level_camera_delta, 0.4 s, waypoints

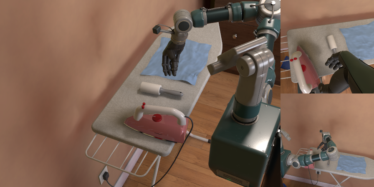R 61 979 1125, 1 78 -63, -37 58 72, 53, tips 15 13 124, 21 81 126, 4 81 125, -12 82 122, -27 84 109. Camera 2094, -5 70 72, 100 6 0

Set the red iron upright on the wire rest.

R436542463467535488501t500500500i500500500m500500500r500500500
